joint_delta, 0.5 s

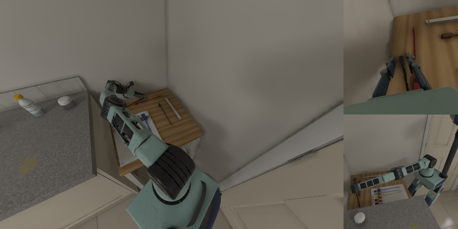R joints 2 88 -51 34 6 63 92, 665 -376 32, -12 -71 -70, -98 17 -1, 36. Torso joints 278. Base. Camera -31 74 691, 41 -51 -76, -78 -63 0

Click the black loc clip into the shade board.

R500500500500500500500464 B500500500
